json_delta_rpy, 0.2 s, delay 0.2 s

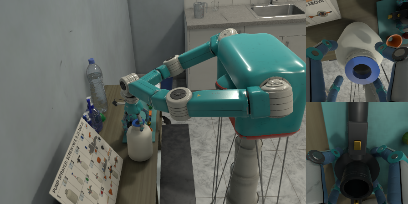R 555 -217 29, 2 0 -100, -65 76 -1, 67, tips 0 -40 123, 40 0 123, 0 41 123, -41 0 123. L 520 -33 187, -2 1 -100, 46 -89 -2, 82, tips 0 48 123, 51 0 124, 0 -47 124, -54 0 123. Base. Camera 431 1061 981, 0 -85 -53, -100 5 -8

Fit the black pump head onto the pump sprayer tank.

{"right": {"position": {"x": 0.1, "y": -0.3, "z": -0.3}, "grip": 0.42}, "left": {"position": {"x": -0.2, "y": 0.4, "z": 7.9}, "grip": 0.68, "ring": {"ring_x": 12.1, "ring_y": 0.0, "ring_z": 1.2}}}
